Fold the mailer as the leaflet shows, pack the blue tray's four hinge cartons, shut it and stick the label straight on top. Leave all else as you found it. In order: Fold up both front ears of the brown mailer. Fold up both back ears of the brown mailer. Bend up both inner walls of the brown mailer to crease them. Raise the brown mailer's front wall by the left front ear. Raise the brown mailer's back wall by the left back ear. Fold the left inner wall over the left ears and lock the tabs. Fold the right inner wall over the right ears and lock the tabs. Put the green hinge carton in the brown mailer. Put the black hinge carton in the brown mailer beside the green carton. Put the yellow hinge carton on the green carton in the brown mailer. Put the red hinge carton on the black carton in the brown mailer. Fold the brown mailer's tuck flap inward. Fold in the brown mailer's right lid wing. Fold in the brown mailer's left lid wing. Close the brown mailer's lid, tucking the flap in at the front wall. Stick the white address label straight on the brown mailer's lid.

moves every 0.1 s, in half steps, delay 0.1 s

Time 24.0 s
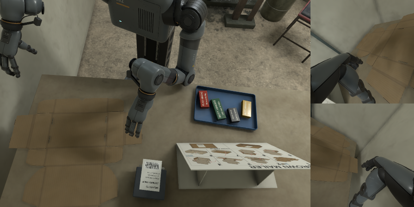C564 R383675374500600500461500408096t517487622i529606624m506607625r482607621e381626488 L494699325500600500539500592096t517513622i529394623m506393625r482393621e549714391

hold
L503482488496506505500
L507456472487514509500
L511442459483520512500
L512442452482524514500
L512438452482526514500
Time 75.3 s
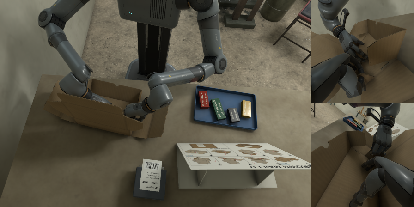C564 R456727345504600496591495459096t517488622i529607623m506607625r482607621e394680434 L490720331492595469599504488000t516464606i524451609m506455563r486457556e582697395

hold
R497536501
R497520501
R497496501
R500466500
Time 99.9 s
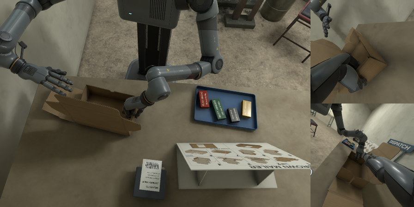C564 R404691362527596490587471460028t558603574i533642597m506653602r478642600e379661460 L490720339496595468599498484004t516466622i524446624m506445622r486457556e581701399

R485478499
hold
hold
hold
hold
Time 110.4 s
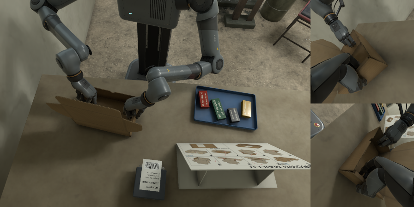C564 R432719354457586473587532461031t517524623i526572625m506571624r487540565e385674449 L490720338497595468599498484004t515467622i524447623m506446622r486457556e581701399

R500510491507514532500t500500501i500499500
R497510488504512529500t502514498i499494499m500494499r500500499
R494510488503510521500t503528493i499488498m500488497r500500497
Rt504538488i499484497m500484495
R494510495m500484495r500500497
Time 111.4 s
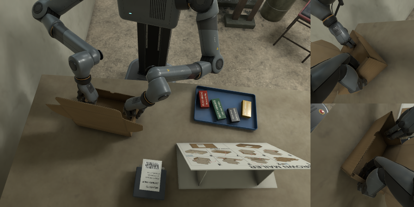C564 R430719354439577480575548455015t517533620i525563623m506566623r487540560e388675442 L490720338497594467599498484004t515467622i524447623m506446622r486457556e581701399

R503510495r500501498
hold
R503510495503502504500
R502510496502502501500r500501499 L500518500
R502510496502502501500
R503508495502500501500
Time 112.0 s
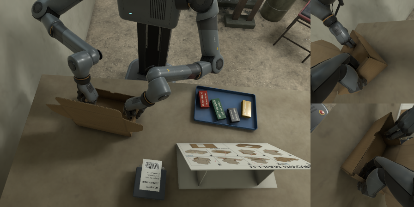C564 R430720354441578479577547456014t517534620i525563623m506566623r487542557e387675442 L490720338497594467599498485004t515467622i524447623m506446622r486457556e581701399

Rr500501499
R503508495501502503500
Rt502518494
hold
R503508495502502501500t502517495i500493498m500492497 Lt505478491
R502508496500498496500t502515496i500494498 Lt504480492i499509496m500508496
R500508496499496488500t502513496i500495498m500493497 Lt504481493i499508497
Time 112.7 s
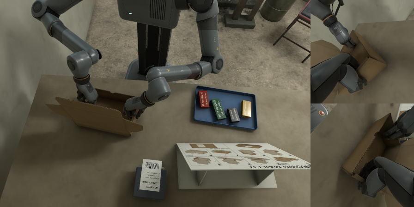C564 R430719354442579478578545457013t517535620i525563623m506566623r486543557e387674444 L490720338497594467599498485004t515467622i524447623m506446622r486457556e581701399

R499508497499494484500t501511497m500494498 Lt504482494i499507497m500507497
R499506497499492484500t502514496i499493498m500492498 Lt504483494
R498504499500492482500t502513497m500493499 Lm500506497
R496502498498492481500
R496502498498492481500t502514496i500494499m500494498 Lt503484495
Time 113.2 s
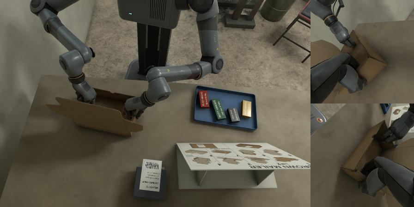C564 R430720353455585473586533461008t517537620i525561623m506563622r486543557e385673448 L490720338497595468599498484004t516467622i524447623m506446622r486457556e581701399

R496502498497492479500i499493499m500493498 Lm500506498
R496504498497492479500t502514495i499492498 Li499506498
R496504498499492479500m500492498
R496504498501492479500t502514495i499492497
R496506498500492478500m500492497
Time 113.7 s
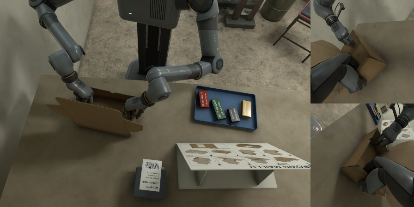C564 R430720354475591469594515468006t517539621i525560624m506561624r486543557e383671454 L490720338497595468599498484004t515467622i524447623m506446622r486457556e581701399

R496506498499492479500t502514495i499491497
R496508498500494478500
R496510498500494478500
R496512498501494480500
R496518498503494484500
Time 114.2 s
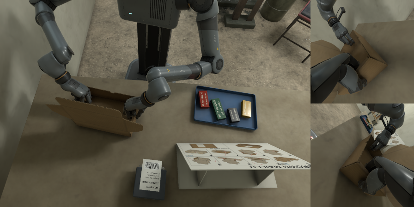C564 R429720354494594466597497474004t516539621i525559623m506561624r486543557e383672457 L490720338497595468599498484004t515467622i524447623m506446622r486457556e581701399

R497526496504498491500
R500532496508504506500t503515495i500493498
R500536496510508516500m500493497
R500534496509506513500t503515495
hold
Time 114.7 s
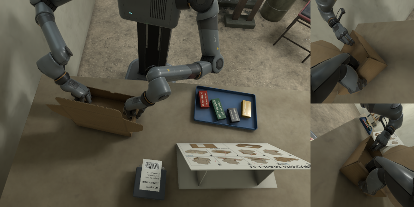C564 R430721353489594468596502474004t516538621i525558623m506560623r486543555e383671455 L490720338497594467599498484005t515467622i524447623m506446622r486457556e580701399

hold
hold
R495518497 L499512497
R494506499505502498500t502512496i500495498m500495498r500500501 L499506497t503488497i500505498m500505498
R496504498t501504499i500498499m500498499 Lt501496499i500502499m500502499
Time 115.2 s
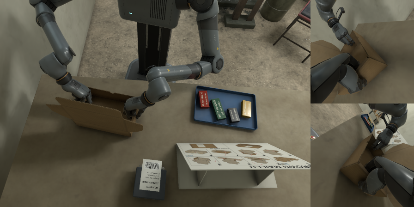C564 R430720353488595470596504473005t516538621i525558624m506560623r486543555e383671455 L490720338497595468599498484005t515467622i524447623m506446622r486457556e581701399

Rt500499500i500500499m500500499r500500499 L501506498t499500500i500499500m500499500
Rt500498500i500501500m500501500 Lt499501500
Rt500498500i500501500m500502500 Lt500502500i500498500m500498500
R496504498t500498500i500502500m500502500 Lt500502500i500498500m500498500
Rt500496500i500504500m500504500 Lt500506500i501492500m500492500r500501502
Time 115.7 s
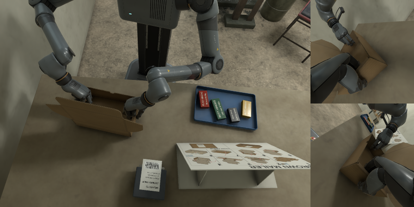C564 R430721353488595471596504473009t516535622i525560623m506562623r486543555e383671454 L490720338497595468599498484009t515470622i524445623m506444622r486457556e581701399

Lt501506501i501490501m500490501
Rt500498500m500502500 Lt502503501i501491501m500491502r500502508
Li501494501
R496502498t500497501i500503501m500502501r500499502 L501504498t501501500i500495500m500496501r500502512
R496492498t501489501i501510501m500509501r500498504 L501498498t500507500i501491500m500491500r500501510
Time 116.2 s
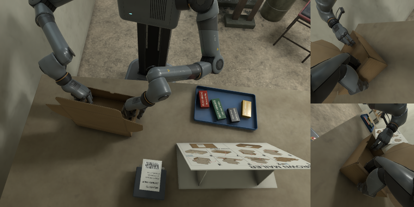C564 R430721353488595471596504473016t516532622i525564623m506565623r486543555e383671454 L490720338497595468599498484025t516474623i525434624m506433624r487459561e581701399

R496476498t501488501i501511501m500510501r500497510 L501484498t500508500i501491500r500500511
R499446497t501489501m500508501r500499507e490472497 L501454498
R499418497r500499506 L501422498r500499501
R500406500m500502500r500500504 L503406499r500500496
R499406502i500501500m500501500 L502404501r500500495
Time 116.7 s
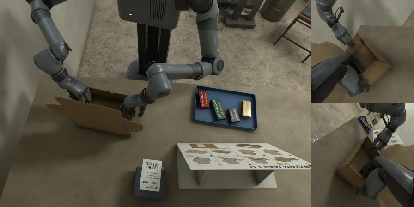C564 R429710353488595471596503472039t517519623i526575625m506575625r487540564e381666454 L490710338497595469599498484041t516482623i526424624m506425624r487460572e580698395

R498404499 L501402498r500500496
R496404500501502498500t500501500i500499500m500499500 L501406498
R478430509506508492500i500499500 L500442500
R456460519510514485500 L500480500
R440488522512518479500
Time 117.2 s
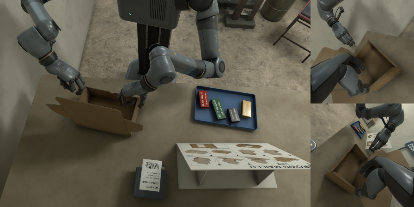C564 R426685355491596474595501469040t517519623i526575625m506575624r487540567e379656455 L491687338497595469599497484042t516482623i526424624m506425624r487460567e577690386

R432502525513520477500
R432510527514522476500e497490543
R432510527514522476500e498488541
R432510527515522478500
R437510525514520480500
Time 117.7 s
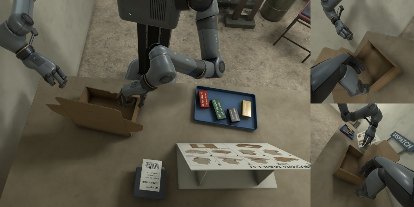C564 R409686362508599486586485450039t517519623i526575625m506575624r487540567e378654466 L491686338497595469599497484042t516482623i526424624m506425624r487460567e577690386

R462506515509514486500
R487502505
hold
hold
R502500501
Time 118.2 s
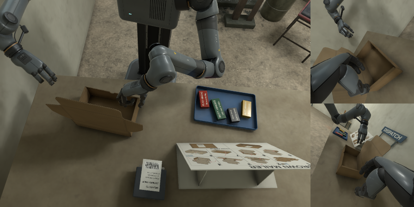C564 R402687365515598490580481443039t517519623i526575625m506575624r487540567e378654469 L491687338497595469599497484042t516482623i526424624m506425624r487460567e577690386

hold
L501498503
L503496504
hold
hold
